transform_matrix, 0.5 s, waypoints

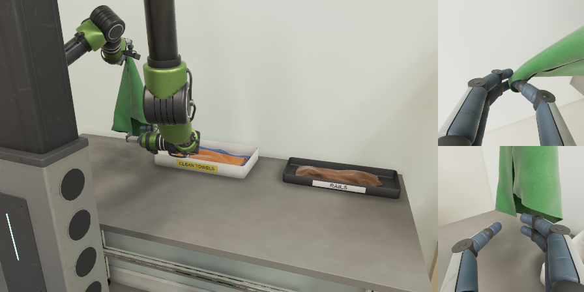R 424 105 132, 49 87 -7, 87 -49 -1, 31, tips 0 -25 146, 12 23 147, -12 23 147. L 470 152 407, 94 30 -17, -25 28 -93, 0, tips 0 5 146, 12 -5 147, -12 -3 148. Base. Camera -596 -626 566, 86 35 -37, 38 -93 0
right matrix: 0.039 0.870 0.492 0.424 0.055 -0.493 0.868 0.105 0.998 -0.006 -0.067 0.132; gripper: 0.031; thumb: 0.000 -0.025 0.146; index: 0.012 0.023 0.147; middle: -0.012 0.023 0.147
left matrix: 0.229 -0.253 0.940 0.470 -0.912 0.283 0.298 0.152 -0.341 -0.925 -0.166 0.407; gripper: 0.000; thumb: 0.000 0.005 0.146; index: 0.012 -0.005 0.147; middle: -0.012 -0.003 0.148
base: 0.000 0.000 0.000

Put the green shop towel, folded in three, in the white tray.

right matrix: 0.029 0.882 0.470 0.431 0.041 -0.470 0.882 0.105 0.999 -0.006 -0.050 0.132; index: 0.012 0.024 0.147
left matrix: 0.226 -0.244 0.943 0.470 -0.912 0.286 0.293 0.147 -0.341 -0.927 -0.159 0.410; thumb: 0.000 -0.011 0.137; index: 0.012 0.009 0.141; middle: -0.012 0.011 0.140
